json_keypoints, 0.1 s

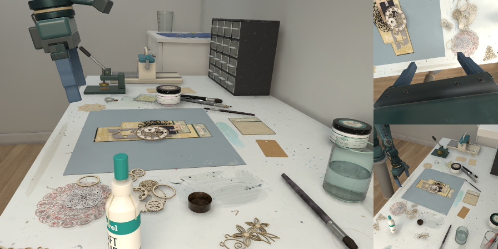R 366 -165 168, 18 2 -98, 5 -100 -1, 102. Camera 459 -712 296, 20 91 -35, 98 -20 4
{"arm": {"points": [345.0, -167.6, 286.1, 363.1, -103.8, 168.9, 369.6, -225.6, 167.1]}}

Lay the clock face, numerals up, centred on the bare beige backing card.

{"arm": {"points": [365.7, -135.8, 255.7, 396.8, -68.6, 143.3, 407.9, -190.0, 140.0]}}
